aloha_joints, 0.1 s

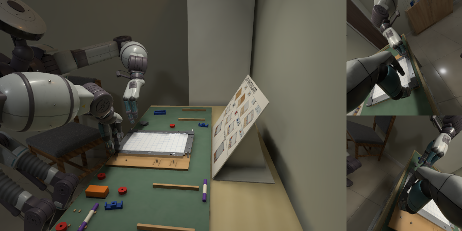R joints 143 59 -114 126 112 -44 -38, 566 -112 833, 4 1 -100, -2 100 1, 19, tips 22 31 153, 23 86 154, 9 55 79. L joints 143 57 -108 125 108 -44 -23, 585 79 878, 4 -3 -100, -11 99 -4, 28, tips 22 -25 153, 22 -92 155, 9 -55 85. Torso joints 281. Base. Camera 932 -871 1242, -16 93 -34, 99 16 -4
[2.493, 0.987, -1.893, 2.188, 1.884, -0.762, -0.410, 0.24, 0.022, -0.025, 0.153, 0.022, -0.092, 0.155, 0.009, -0.055, 0.085, 2.487, 1.030, -1.991, 2.195, 1.950, -0.759, -0.656, 0.16, 0.022, 0.031, 0.153, 0.023, 0.086, 0.154, 0.009, 0.055, 0.079, 0.281, 0.000, 0.000, 0.000]

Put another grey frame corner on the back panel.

[2.523, 1.001, -1.923, 2.161, 1.823, -0.741, -0.292, 0.23, 0.021, -0.025, 0.153, 0.022, -0.091, 0.154, 0.009, -0.055, 0.091, 2.487, 1.029, -1.993, 2.195, 1.946, -0.760, -0.653, 0.03, 0.022, 0.041, 0.151, 0.024, 0.076, 0.153, 0.009, 0.055, 0.079, 0.281, 0.000, 0.000, 0.000]
